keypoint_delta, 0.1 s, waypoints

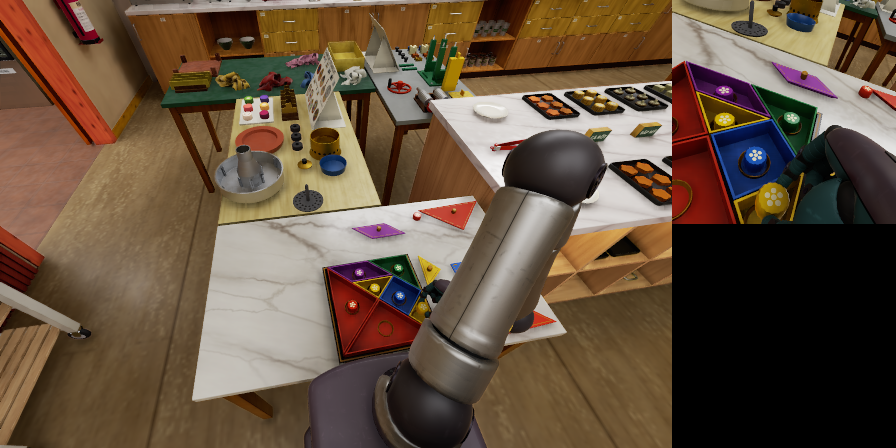R 251 740 326, -38 92 -6, -16 -1 99, 16, tips 15 25 124, 15 66 126, 7 44 67, -10 41 60, -21 40 54. Base. Camera 825, 0 76 65, 100 0 0

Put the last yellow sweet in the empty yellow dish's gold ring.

R504502496498499511503500482t500506499i500494499m500500500r500499500l500500501 B501500501
